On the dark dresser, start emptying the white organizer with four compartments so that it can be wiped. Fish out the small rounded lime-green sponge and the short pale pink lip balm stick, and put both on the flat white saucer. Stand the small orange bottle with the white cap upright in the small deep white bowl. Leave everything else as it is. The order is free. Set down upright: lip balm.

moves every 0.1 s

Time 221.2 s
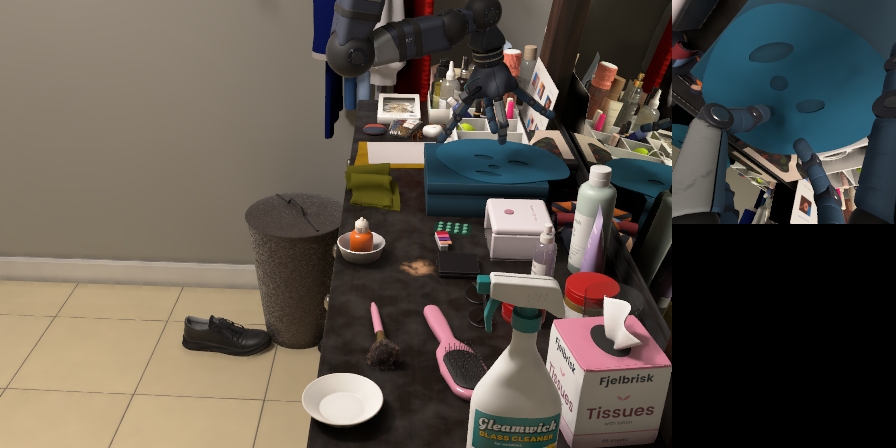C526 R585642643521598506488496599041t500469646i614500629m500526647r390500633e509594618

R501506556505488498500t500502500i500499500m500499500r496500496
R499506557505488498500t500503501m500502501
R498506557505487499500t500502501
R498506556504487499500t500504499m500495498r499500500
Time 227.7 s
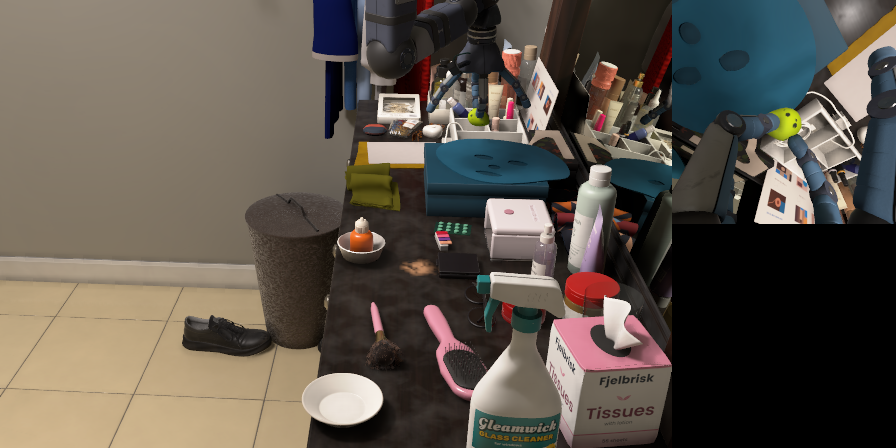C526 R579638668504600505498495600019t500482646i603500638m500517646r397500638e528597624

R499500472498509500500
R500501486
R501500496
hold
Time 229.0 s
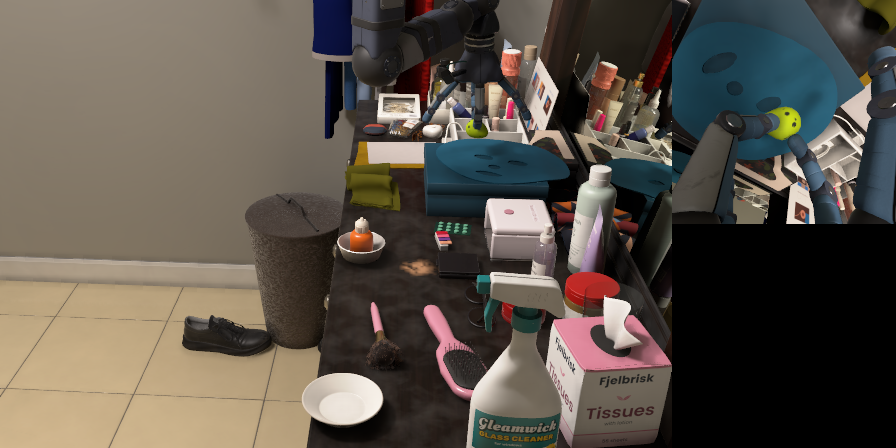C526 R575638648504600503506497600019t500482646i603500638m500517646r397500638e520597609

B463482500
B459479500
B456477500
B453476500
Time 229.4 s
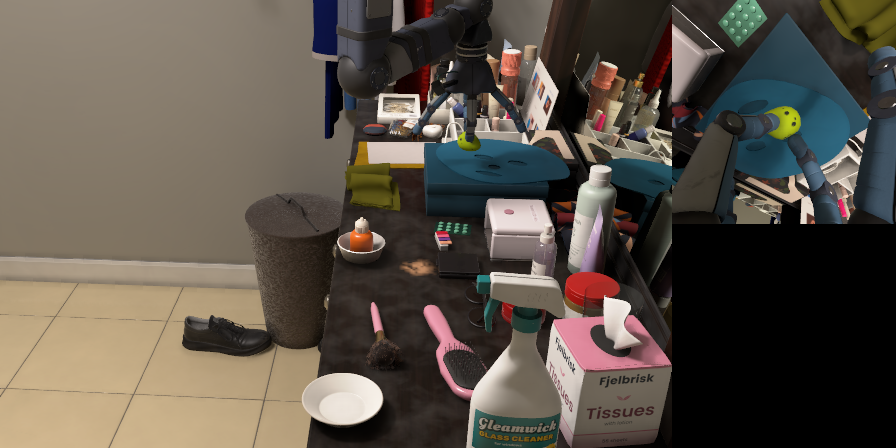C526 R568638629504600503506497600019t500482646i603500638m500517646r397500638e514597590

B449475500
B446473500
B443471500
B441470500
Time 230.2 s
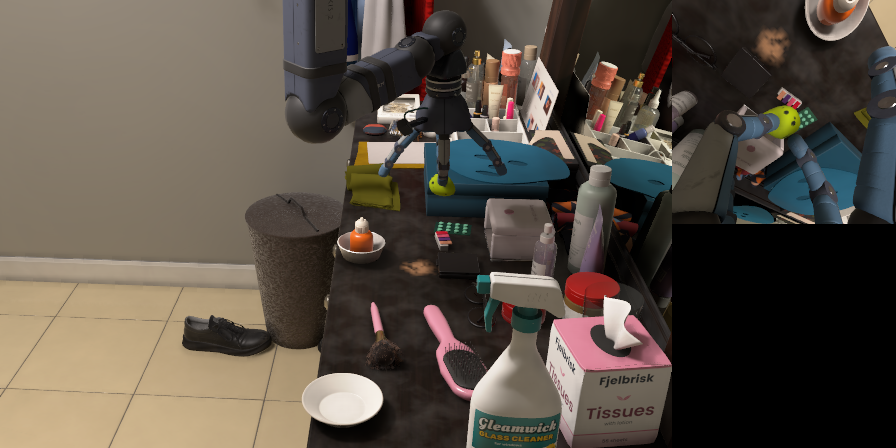C526 R548638575504600503507497600019t500482646i603500638m500517646r397500638e494597536

B436468500
B436467500
R500500500 B436467500
B436468500
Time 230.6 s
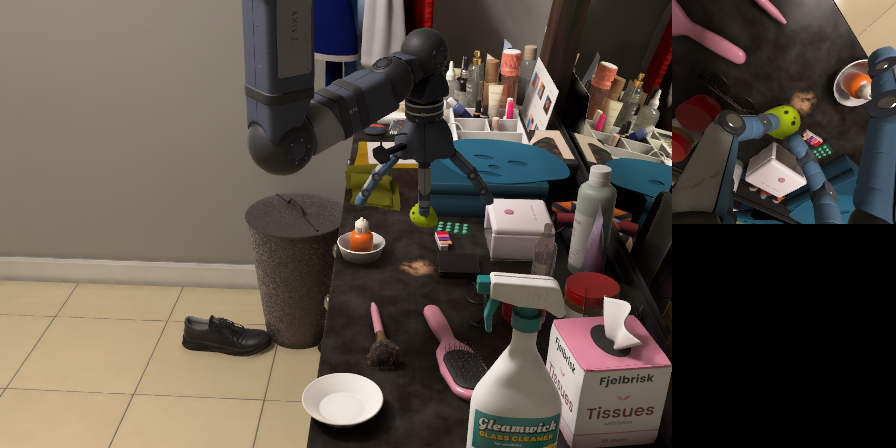C526 R538638548504600503507497600019t500482646i603500638m500517646r397500638e483597505

B438469500
B440470500
B442471500
B444472500
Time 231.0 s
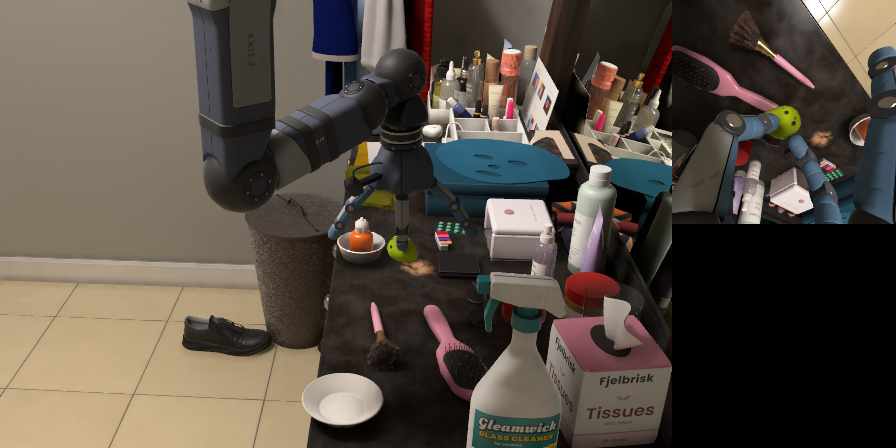C526 R528638519504600503507497600019t500482646i603500638m500517646r397500638e472597477

B446473500
B449475499
B453476499
B457478500
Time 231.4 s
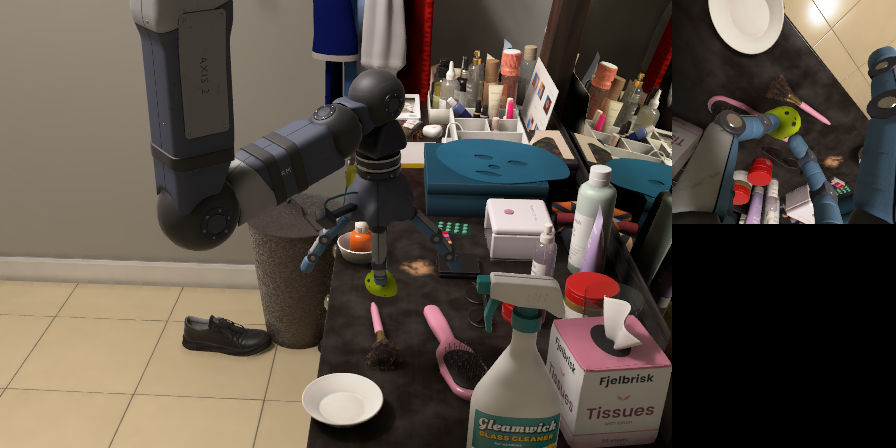C526 R517638492504600503507497600019t500482646i603500638m500517646r397500638e463597453

B461480500
B464482500
B468484500
B473487500
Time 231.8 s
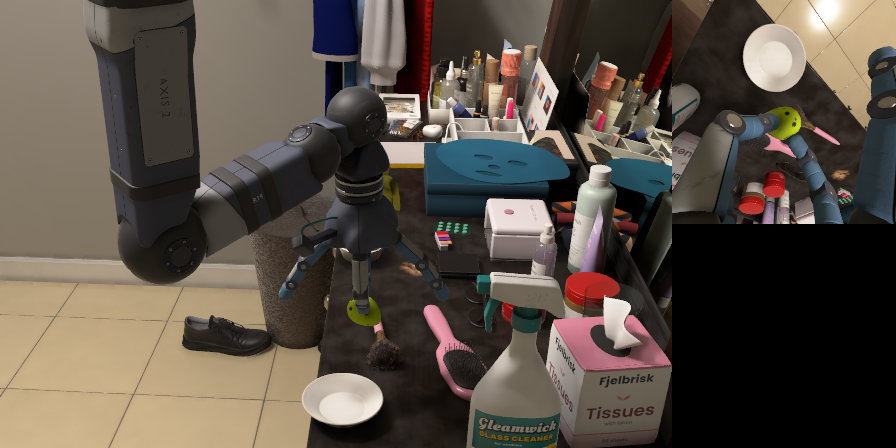C526 R511638475504600503507497600019t500482646i603500638m500517646r397500638e457597436

B478489500
B483491500
B488494500
B493497500
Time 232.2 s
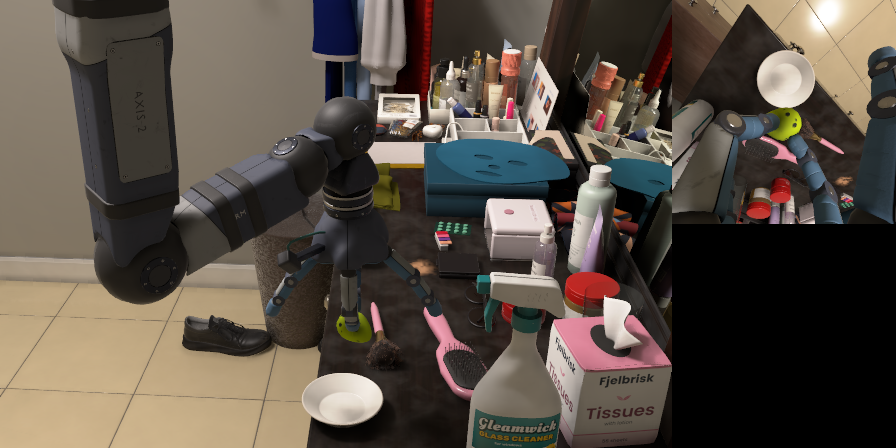C526 R508638467504600503507497600019t500482646i603500638m500517646r397500638e454597427

hold
hold
R500502500
R496512497500500501500
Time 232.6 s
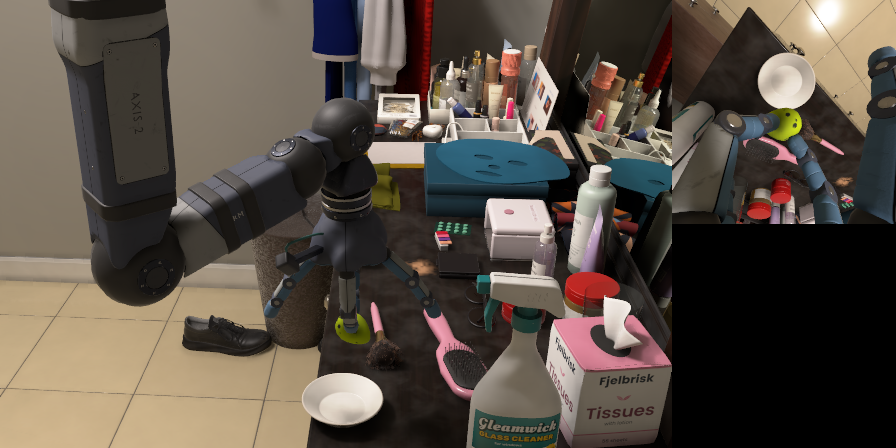C526 R508638466505600503507497600019t500482646i603500638m500517646r397500638e453597427

R492524494499500502500
R489536492498500502500
R489542491498500502500
R490540492499500502500
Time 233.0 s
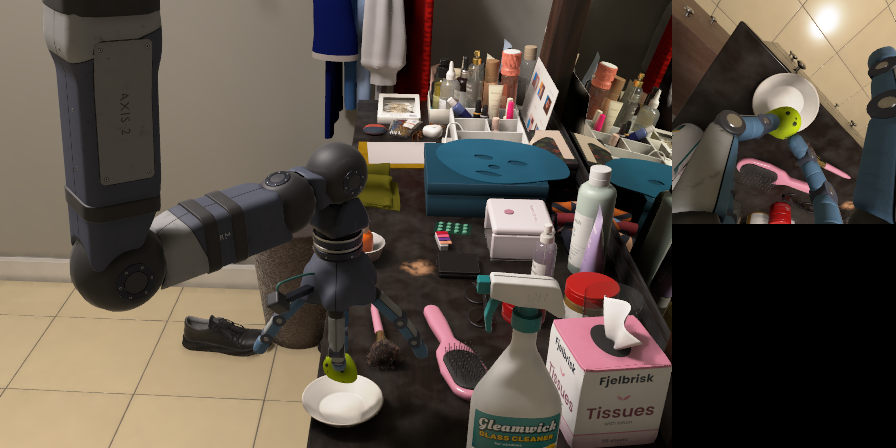C526 R503653463501600500507499600019t500482646i603500638m500517646r397500638e449596423

R494533496
R498524499500500500500
R500515500
R501507500
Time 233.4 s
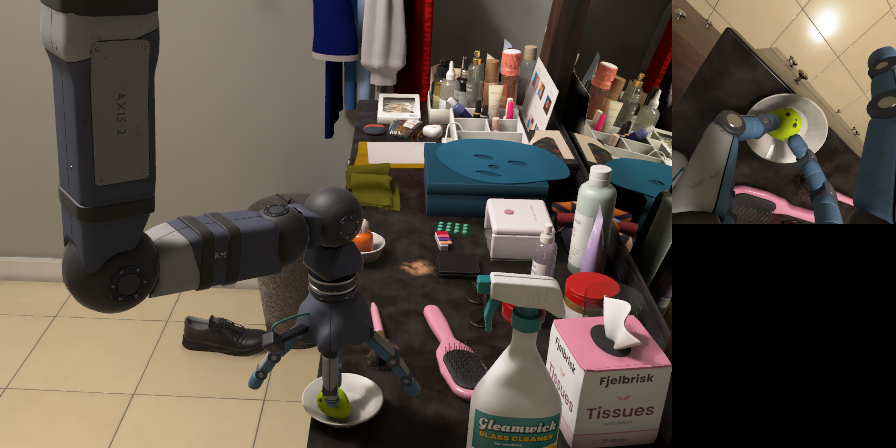C526 R502665461500600500507500600019t500482646i603500638m500517646r397500638e448596422

hold
hold
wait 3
R499500500
hold
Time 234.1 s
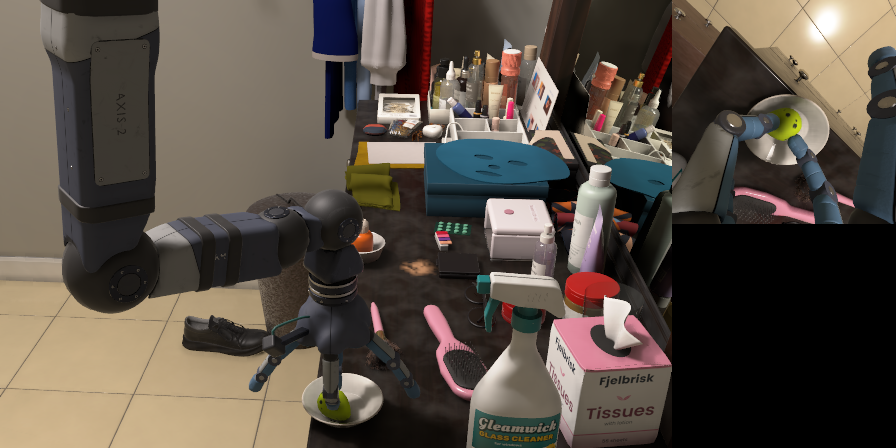C526 R502665461500600500507500600019t500482646i603500638m500517646r397500638e448596422

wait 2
Rt500501499i501500499m500499499r499500500
Rt500496500i506500496m500504500r495500497
Rt500490501i510500493m500511501r492500494
Rt500489501i511500492m500512501r490500492
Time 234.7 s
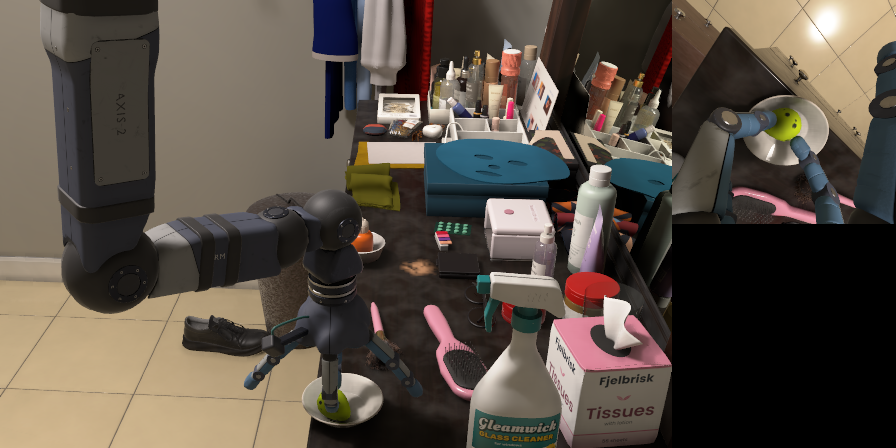C526 R502665461500600500507500600031t500476646i610500633m500523646r392500634e448596422

Rt500491501m500510501
Rt500496500m500505500
hold
hold
R500496500
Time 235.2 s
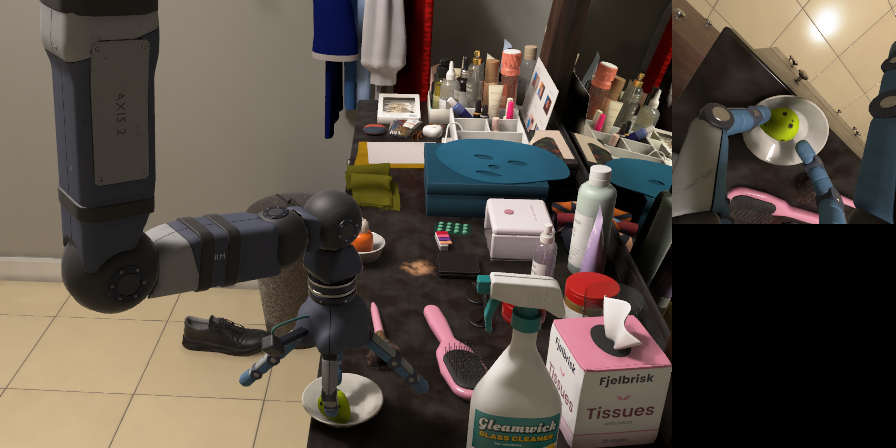C526 R502665461500600500507500600044t500470647i614500630m500530646r386500629e448596422

R500489500
R500486500
R500486500
R499490500499500501500
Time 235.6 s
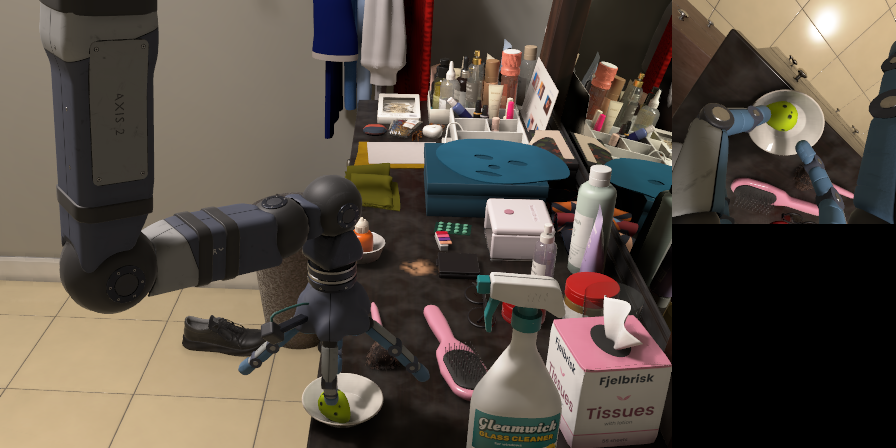C526 R502660461500600500507500600044t500470647i614500630m500530646r386500629e447596422

R500496500
R500499500500500500500
hold
hold
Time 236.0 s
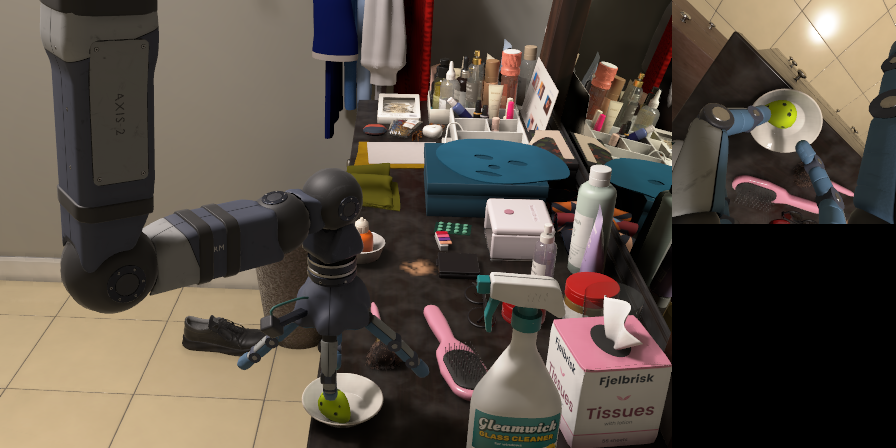C526 R502659461500600500507500600044t500470647i614500630m500530646r386500629e447596422

Rt500497501i499500500m500503501r501500501
Rt500484504i493500505m500516504r508500506
Rt500468505i483500512m500536505r518500513
Rt500455500i479500512m500547500r524500515
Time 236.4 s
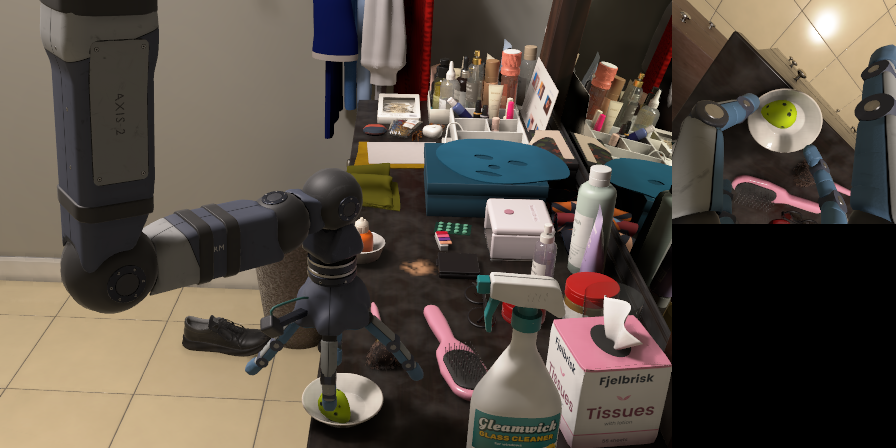C526 R502659461500600500507500600090t500447652i600500640m500553652r396500637e447596422

Rt500462497i483500509m500541496r521500512
Ri489500504
Rt500487497
Rt500494498r503500501
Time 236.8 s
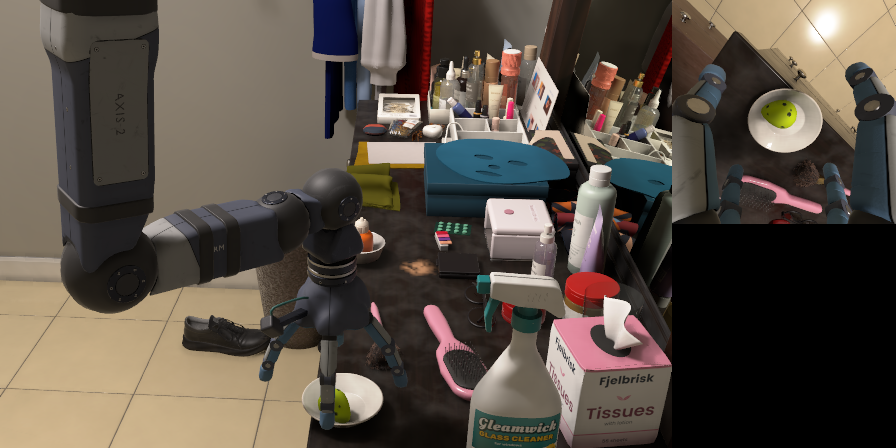C526 R502659461500600500507500600150t500414647i586500647m500585647r413500646e447596422

hold
R501492501500498500500t500510499i496500500m500497499r504500500
R502479503500494500500t500513500i493500500m500493500r507500500
R504471507500490500500t500512500i490500500m500491500r509500500
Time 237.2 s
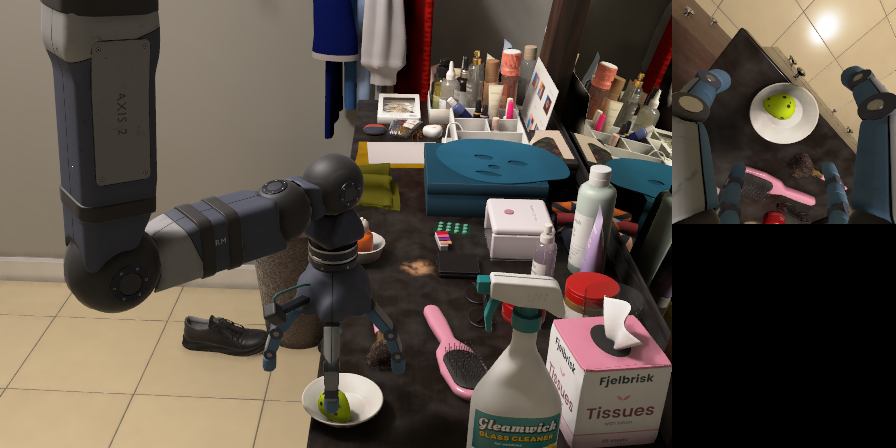C526 R502654462500600500503500600144t500422647i582500647m500582647r418500647e448596423

R506470514501487499500t500508500i490500500m500490500r510500500
R509475520502485498500t500506500i490500500m500490500r511500500
R511483524502484497500t500505500i489500500m500489500r511500500
R514490529502483496500t500504500i489500500m500489500r511500500
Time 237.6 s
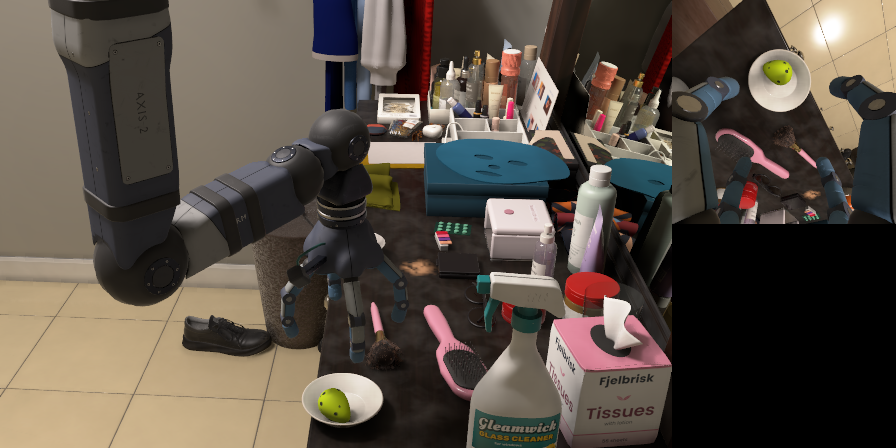C526 R507643472504600503477498597120t500432647i568500647m500568647r432500647e454597427

R515496533503483496500t500505500i489500500m500489500r511500500
R517499536504483496500t500506500i489500500m500489500r511500500
R517500536503483495500t500507500i489500500m500489500r511500500
R517500536503483494500t500508500i489500500m500489500r511500500
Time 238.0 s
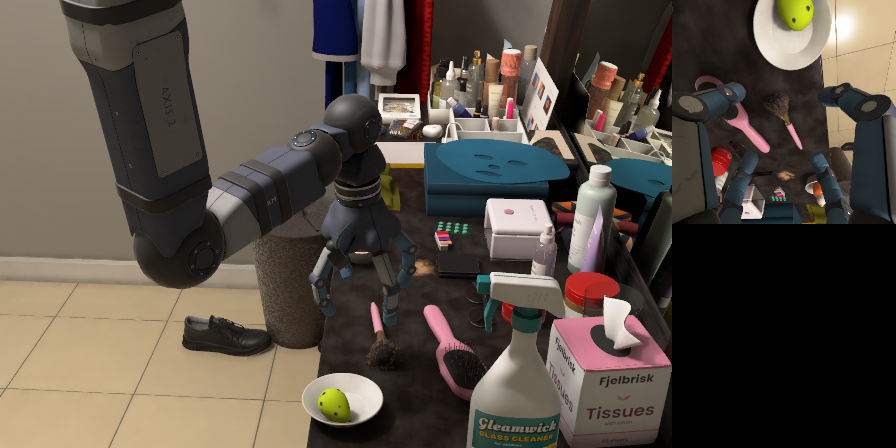C526 R514642488509599509452497588100t500439647i555500647m500555647r445500647e462596435

R517500536503483495500t500508500i488500500m500489500r512500500
R518500537503483495500t500508500i488500500m500488500r512500500
R518500537503483494500t500508500i488500500m500488500r512500500
R517500536503484494500t500509500i488500500m500488500r512500500
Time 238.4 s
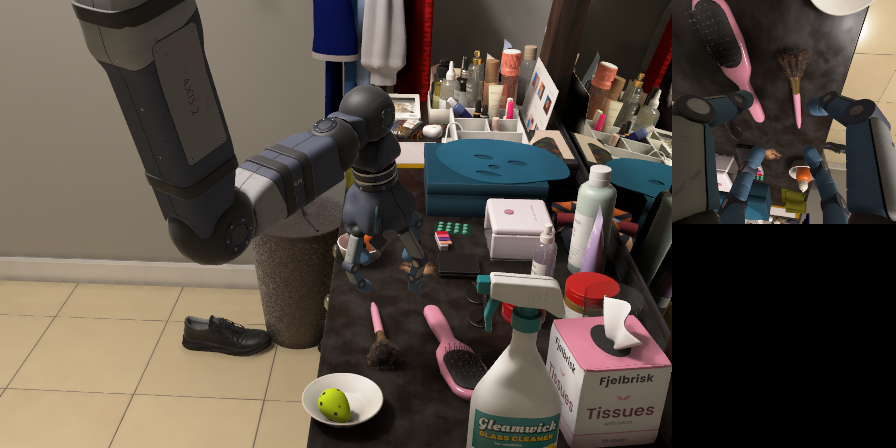C526 R522643505514598516430498572076t500449647i541500647m500541647r459500647e470595444

R517499536503484494500t500510500i488500500m500488500r512500500
R516499534502485494500t500510500i488500500m500488500r512500500
R513500529502487494500t500511500i488500500m500488500r512500500
R509500519502491496500t500511500i488500500m500488500r512500500
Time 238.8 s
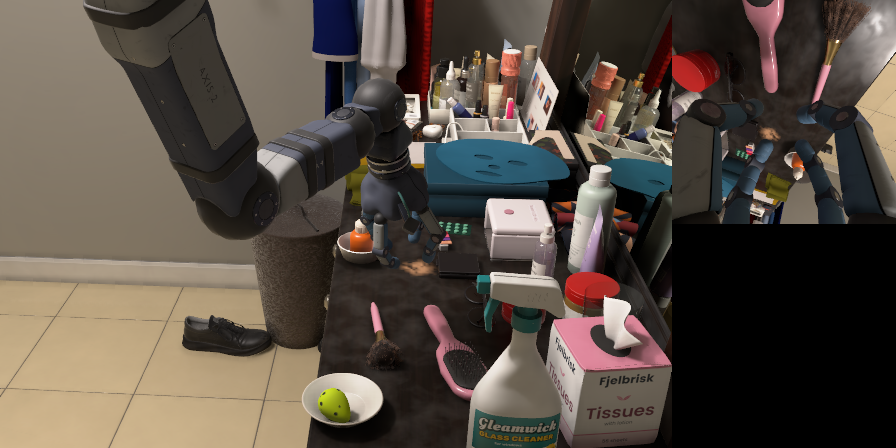C526 R528642518518596522418502556053t500460647i529500647m500529647r471500647e476591452

R504500508t500511499i494500499m500493499r506500499
R501500502500499500500t500511499i494500499m500493499r506500499
Rt500511500i496500500r504500500
Rt500509500i499500500m500499500r501500500
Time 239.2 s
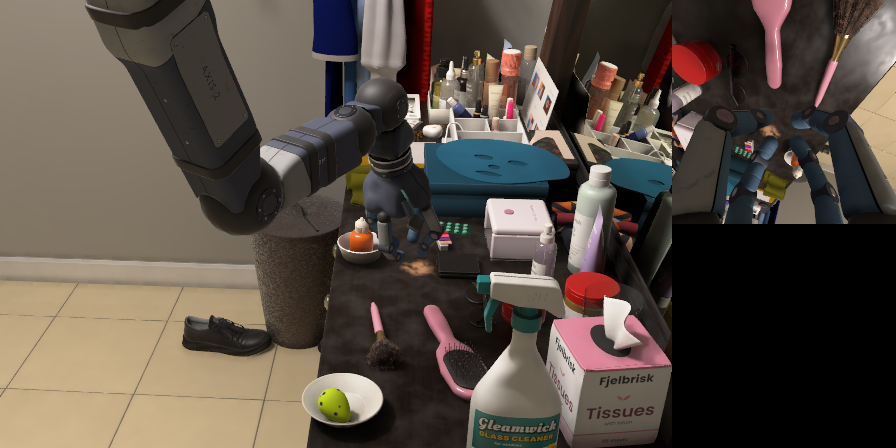C526 R529642520518596523415503553028t500476647i520500647m500520646r480500647e477591454

Rt500506497i487500495m500487495r513500495
Rt500501500i498500500m500499500r502500500 B502501500
Rt500502501i500500501 B506503500
Rt500505498i494500497m500494497r506500497 B511506500
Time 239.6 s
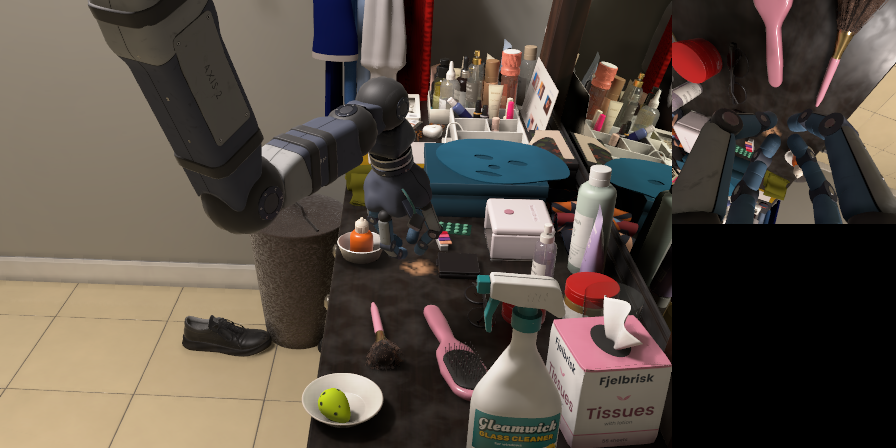C526 R530642522518596523416503553021t500480646i517500646m500517646r483500646e477591455

Rt500516492i479500488m500479488r521500488 B517509500
Rt500500501i503500501m500503501r497500501 B521511501
B526513501
B530515501
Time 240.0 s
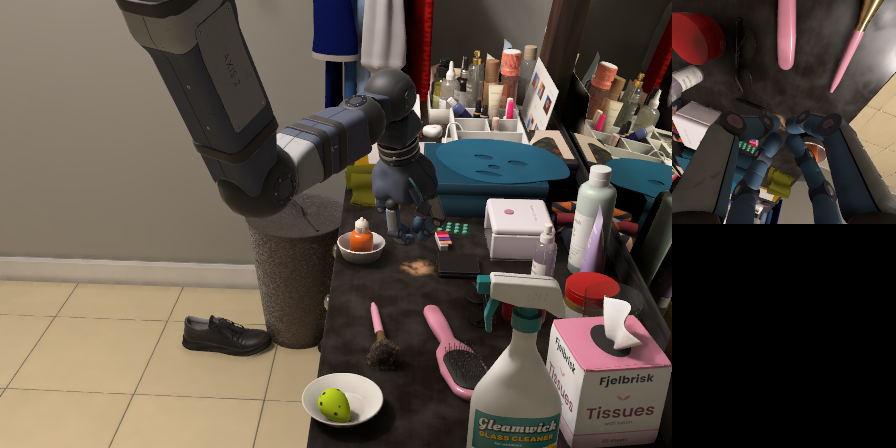C526 R533642533518596523415503553017t500482646i516500645m500516645r485500645e480591464

B534517501
B537520501
B541522500
B545523501
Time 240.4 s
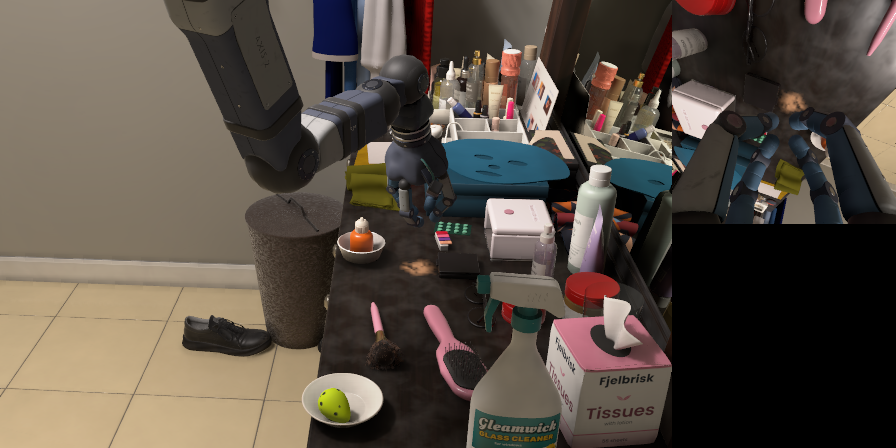C526 R540642551518596523415503553021t500481647i519500647m500519646r482500646e486591482

B549525501
B552526501
B554528501
B556529501
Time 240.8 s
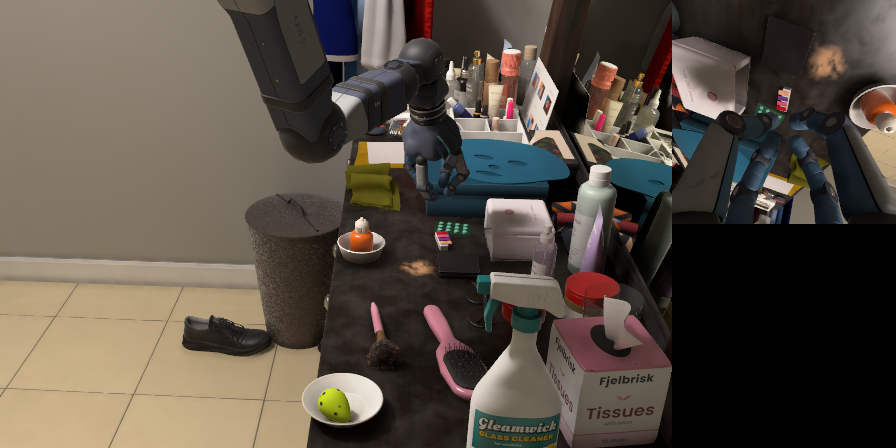C526 R548642576518596523415503553021t500481647i519500647m500519646r482500646e495591506

B558530501
B560531502
B562532502
B563533501
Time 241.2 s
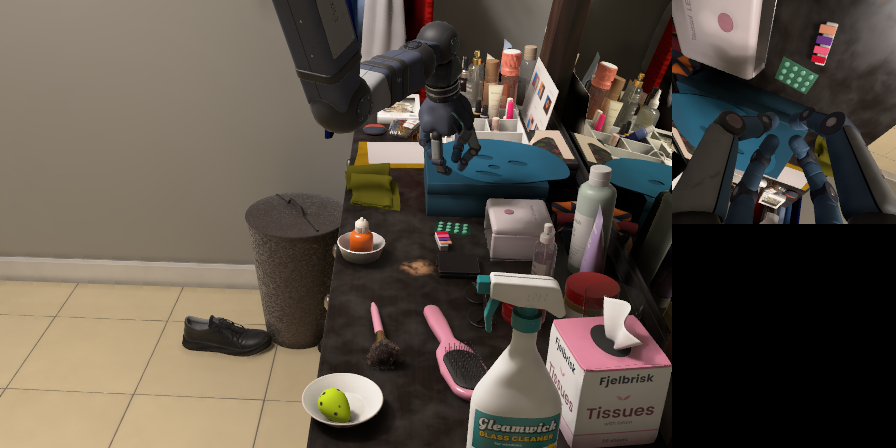C526 R558642606518596523415503552021t500481647i519500647m500519646r482500646e505591535

B564533501
B564533501
B564533502
B564533502
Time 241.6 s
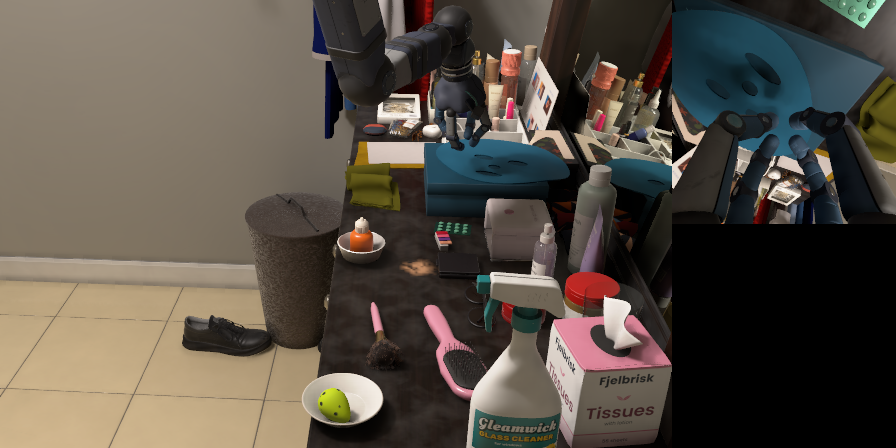C526 R567642633518596523415503552021t500481647i519500647m500519646r482500646e515591566

B564533501
B563532501
B561532501
B559531501
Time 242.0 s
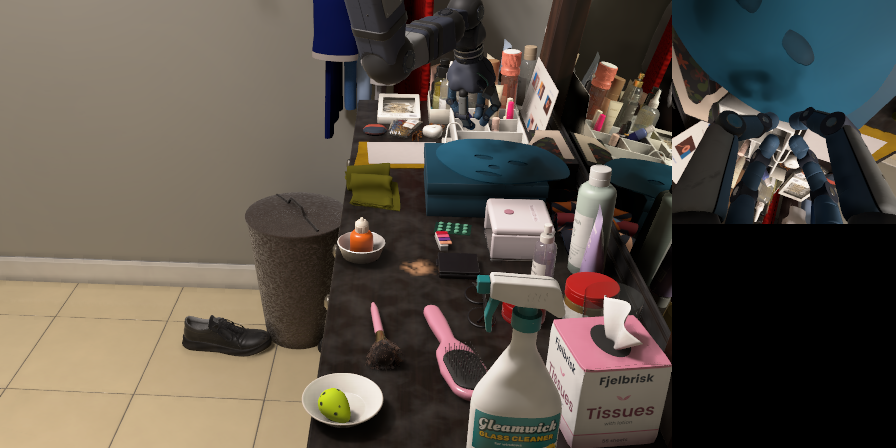C526 R577642667518596523415503552021t500481647i519500647m500519646r482500646e525591596

B557530501
B555528502
B553527502
B550525501
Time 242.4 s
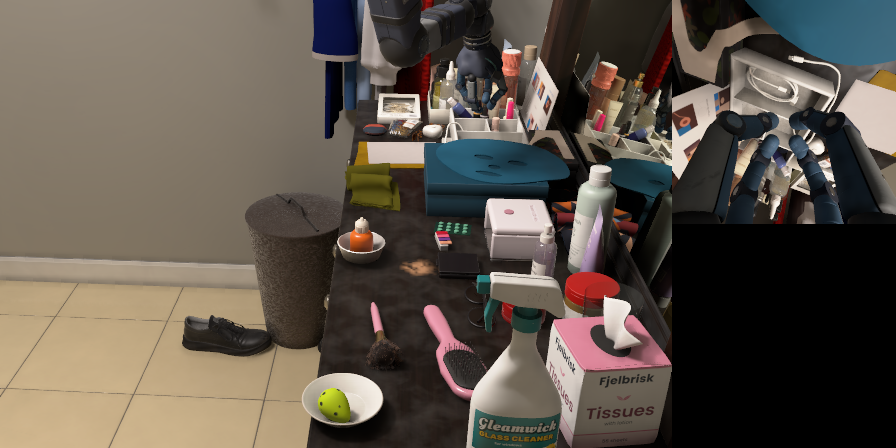C526 R586642693517596523414503551021t500481647i519500647m500519646r482500646e534591622

B546524501
B543522501
B539520501
B535518500
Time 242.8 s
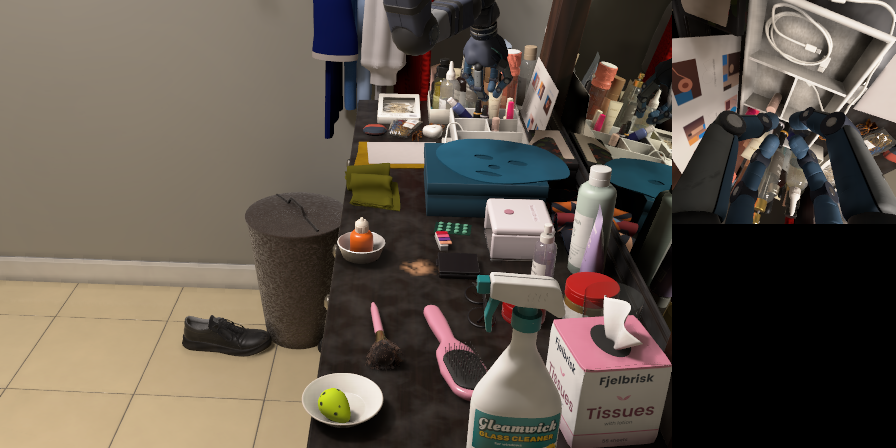C526 R592642713517596523414503551021t500481647i519500647m500519646r482500646e541591643

B531517500
B527514501
B523512501
B518509500
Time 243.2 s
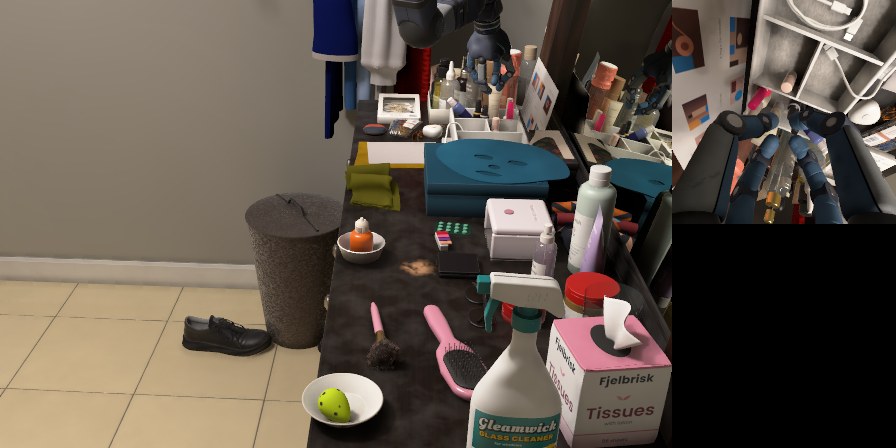C526 R596642726517596523414503551021t500481647i519500647m500519646r482500646e545591657

B514507500
B509504500
B504502500
hold
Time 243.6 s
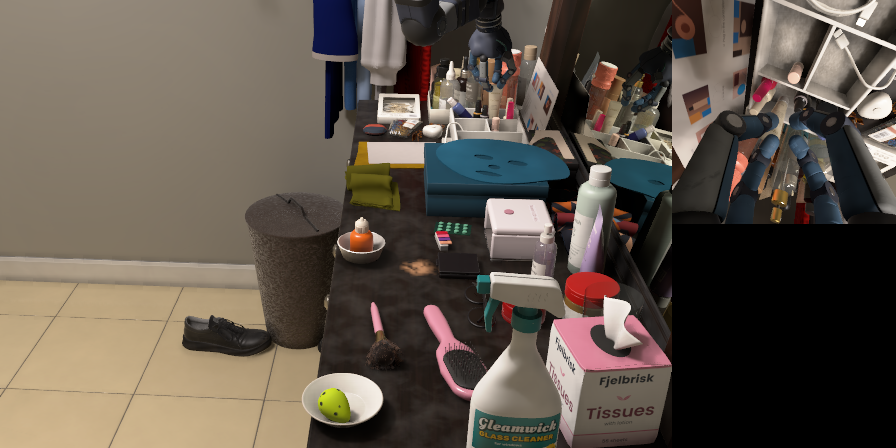C526 R597642729517596523414503551021t500481647i519500647m500519646r482500646e547591661

hold
hold
hold
R503511494499501500500
R505522488499502501500
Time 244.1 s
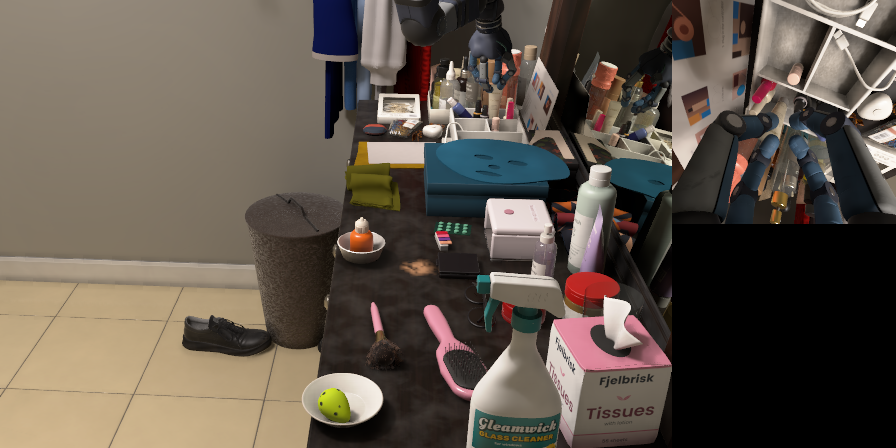C526 R598644728517596523414503551021t500481647i519500647m500519646r482500646e547591661

R506523486499502502500
R505519489500501503500
R504517492501500505500
R502517494501500506500
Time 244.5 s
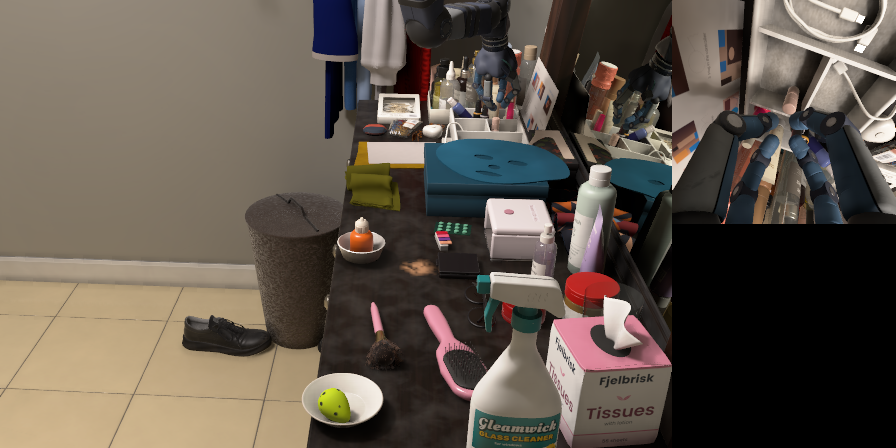C526 R600654723513597522415500553022t500481647i519500647m500519646r482500646e550591658

R502516497500500506500
R501516499498499506500
R502512500497499505500
R500508500498500504500
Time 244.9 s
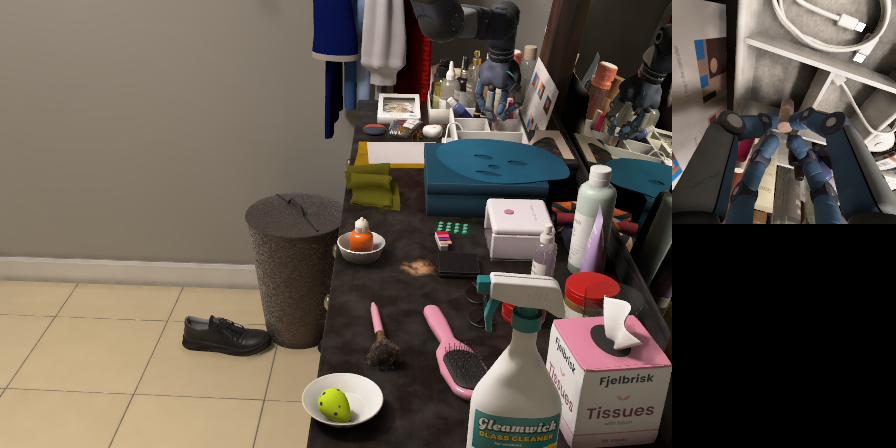C526 R600660722505598520415493552022t500481647i519500647m500519646r482500646e556588661

R500505499499500502500
R501502497
R502501496
R502502496
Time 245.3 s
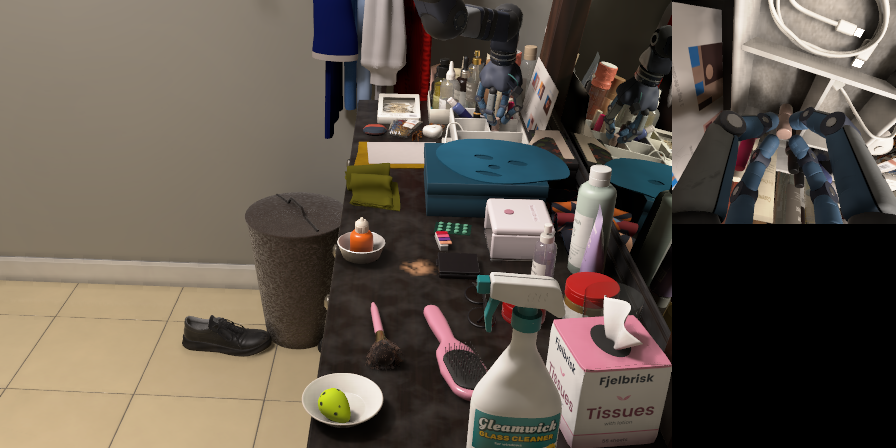C526 R600661721503598519415492552022t500481647i519500647m500519646r482500646e557588661

R502502497
R501502497
R501501498
hold
